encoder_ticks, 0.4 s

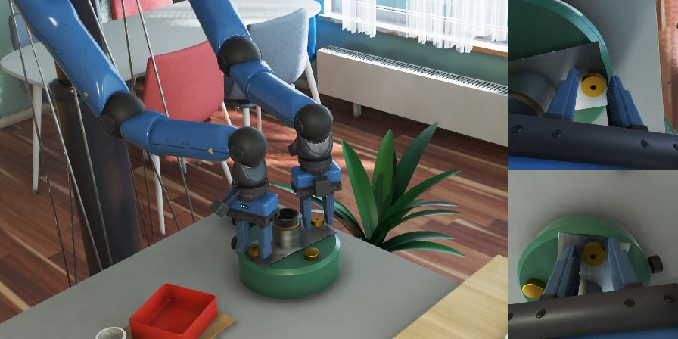R joints -10 33 63 0 -96 -93, 622 -121 91, 0 0 -100, -98 -22 0, 37. L joints -17 43 45 0 -88 -14, 646 40 90, 0 0 -100, 52 86 0, 37. Torso joints 757. Base. Camera 1571 -999 912, -65 61 -45, 71 70 -7
1936,2429,2760,2048,954,994,37,1852,2540,2558,2048,1050,1891,37,757,0,0,2048

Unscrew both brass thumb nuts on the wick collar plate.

1936,2431,2756,2048,957,1601,37,1851,2540,2559,2045,1047,1284,37,757,0,0,2048
